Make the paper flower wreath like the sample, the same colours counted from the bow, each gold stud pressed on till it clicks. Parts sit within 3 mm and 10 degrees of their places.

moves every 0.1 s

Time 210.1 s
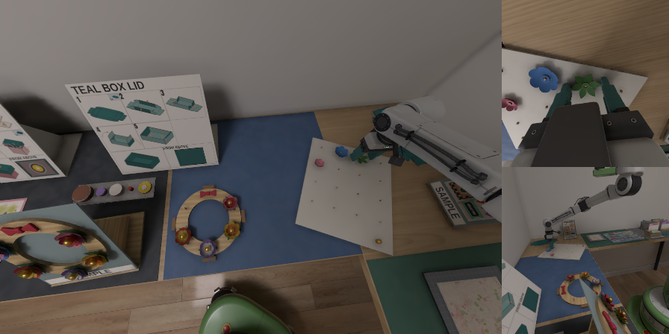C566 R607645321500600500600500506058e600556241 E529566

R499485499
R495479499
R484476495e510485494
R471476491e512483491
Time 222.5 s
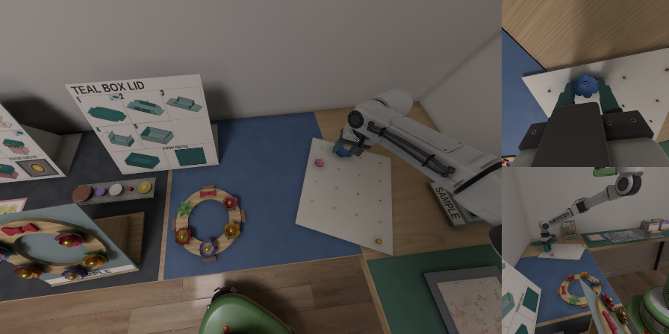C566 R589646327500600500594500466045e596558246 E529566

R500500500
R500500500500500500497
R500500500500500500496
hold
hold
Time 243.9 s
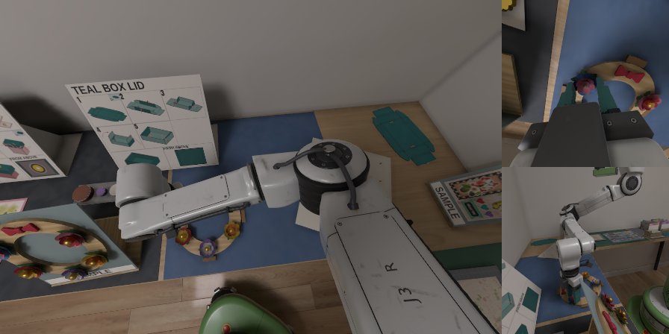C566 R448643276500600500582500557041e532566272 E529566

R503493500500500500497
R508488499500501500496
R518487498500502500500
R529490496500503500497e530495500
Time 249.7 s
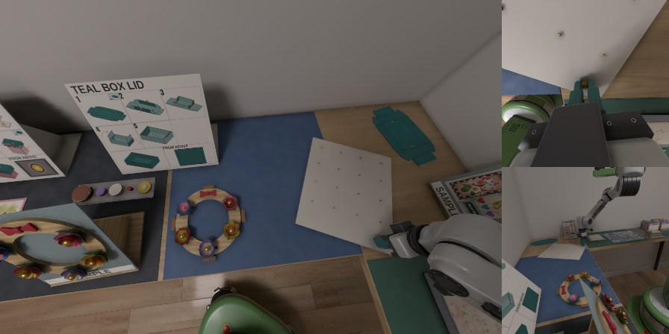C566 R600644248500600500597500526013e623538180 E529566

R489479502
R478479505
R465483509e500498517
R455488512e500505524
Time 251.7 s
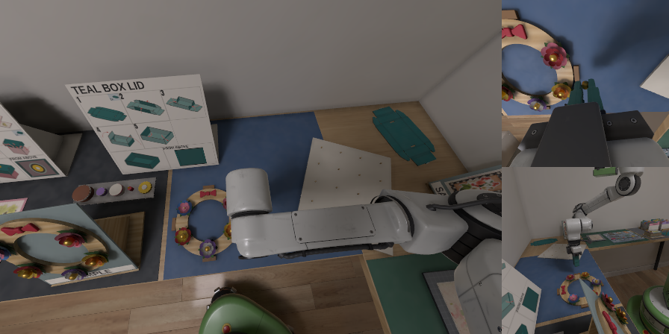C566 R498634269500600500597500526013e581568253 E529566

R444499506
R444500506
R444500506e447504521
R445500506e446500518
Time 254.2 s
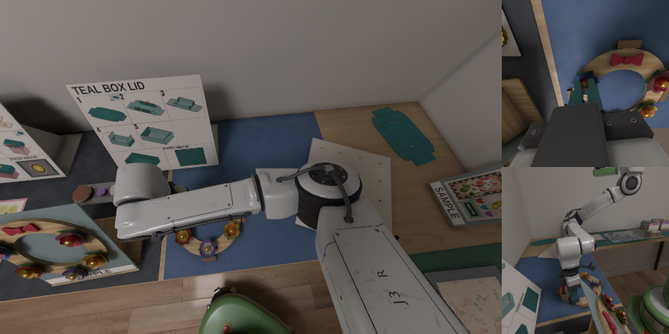C566 R448642276500600500597500526012e533575267 E529566

R500506500
R500507500
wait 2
R500504500
R500500500
R500498500
R500497500
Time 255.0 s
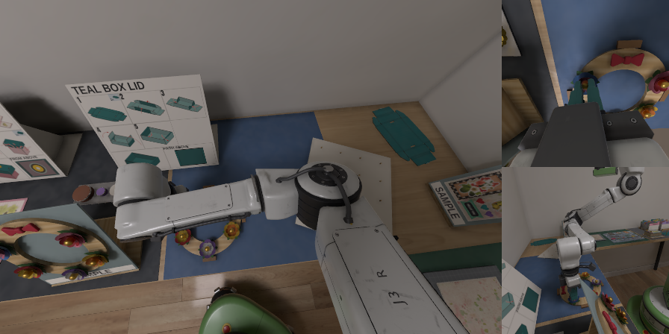C566 R448642276500600500597500526012e533575267 E529566

hold
hold
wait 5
R500500500
R500501500500500500510
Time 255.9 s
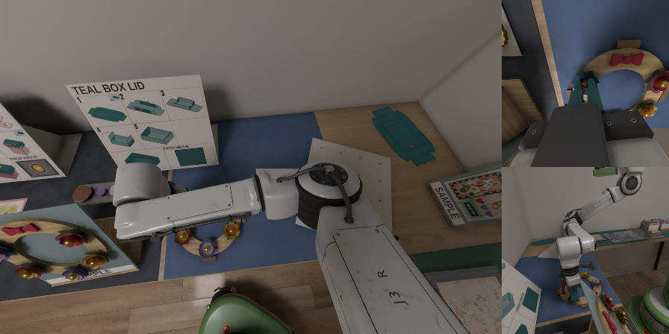C566 R448641276500600500597500526012e533575267 E529566

R500502500500500500509
hold
hold
hold
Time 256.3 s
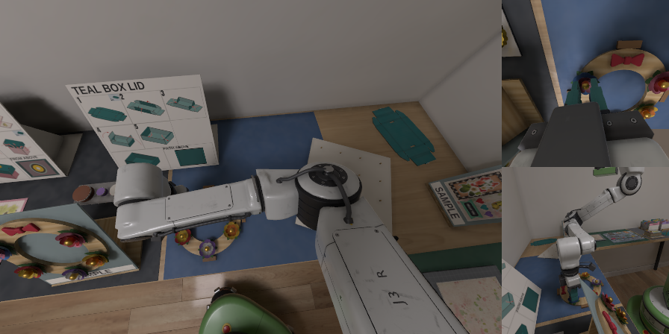C566 R448642276500600500597500526021e533575267 E529566

hold
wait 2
R500491500
R501482500500500500540e501490506
R504472501500500500540e505485508
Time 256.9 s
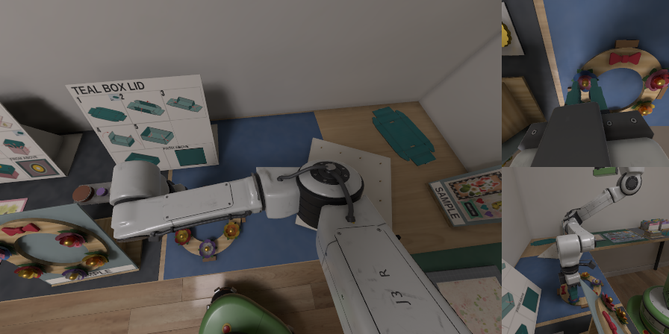C566 R448638276500600500597500526021e533573268 E529566

R510466502500500500540e511484508
R525465504500500500540
R538470506500500499540
R546476508500500500540
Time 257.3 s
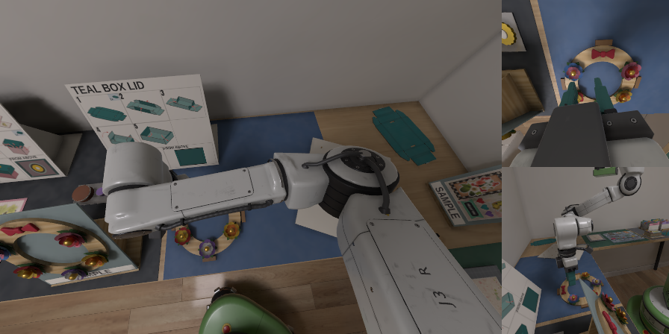C566 R457624277500600501597500526039e543567270 E529566

R549482508499500500540e548490494
R552486509499500499540e549489491
R552488508500500499537e547490488
R552489508e547492484
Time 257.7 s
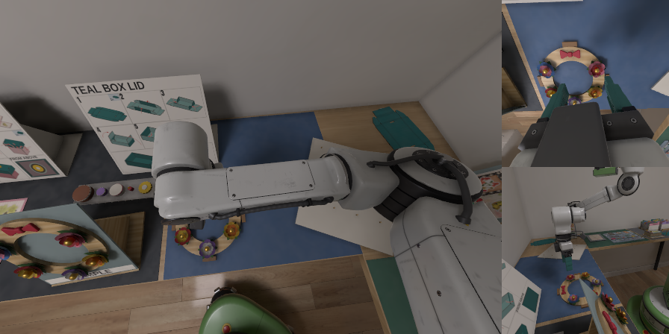C566 R479618281500600500597500526075e564563266 E529566

R552490509e546491481
R552491509e544490479
R551491508e541490477
R545492507e535491478
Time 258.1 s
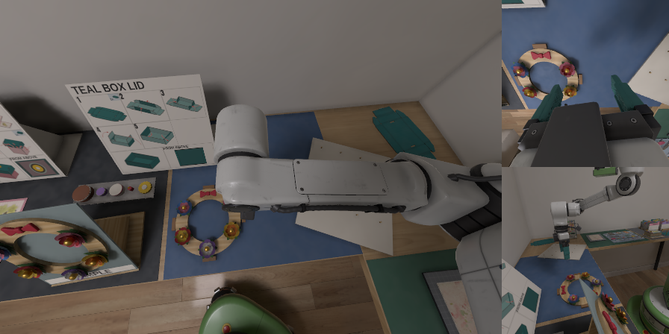C566 R501614284500600501597500526094e583560257 E529566

R538494506e528492481
R527496505
R518496503
R509498502
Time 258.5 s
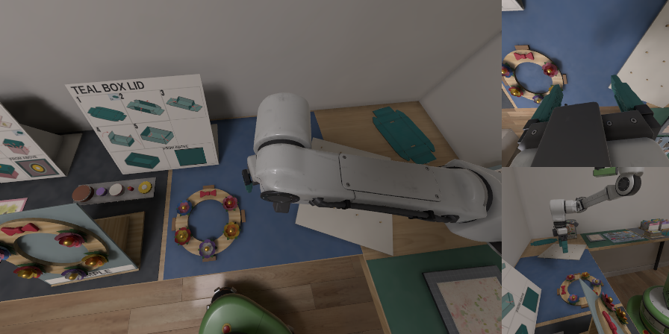C566 R514612286500600500597500526094e592557250 E529566

hold
R500500500
hold
hold
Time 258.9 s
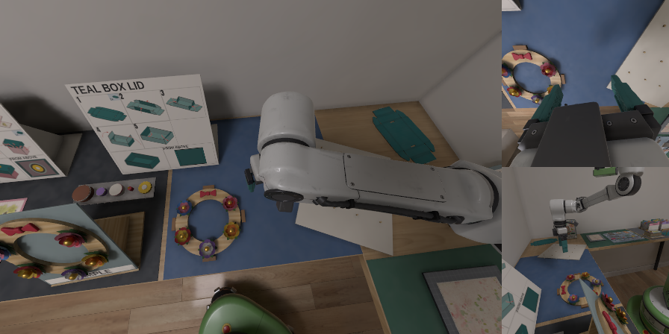C566 R514612286500600500597500526094e592557250 E529566

hold
hold
hold
hold
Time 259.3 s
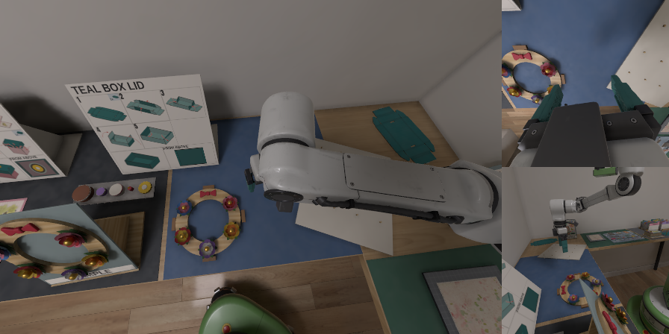C566 R514612286500600500597500526094e592557250 E529566

done
